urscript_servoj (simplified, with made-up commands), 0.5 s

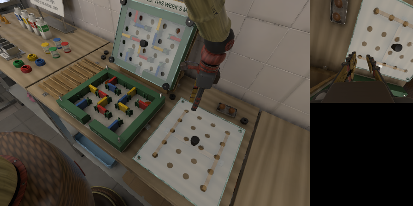R joints 12 33 33 70 -1 45 49, 673 -142 955, -3 0 -100, -87 -49 3, 35. Torso joints 332. Base. Camera 220 -294 1453, 51 41 -76, 67 -74 5
servoj([0.2153, 0.5718, 0.5787, 1.2212, -0.0124, 0.7938, 0.8512])
rq_move(188)
set_torso([0.332])
set_base([0.000, 0.000, 0.0000])

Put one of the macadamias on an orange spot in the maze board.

servoj([0.2835, 0.9639, 0.3529, 0.7972, 0.0093, 1.0305, 1.2317])
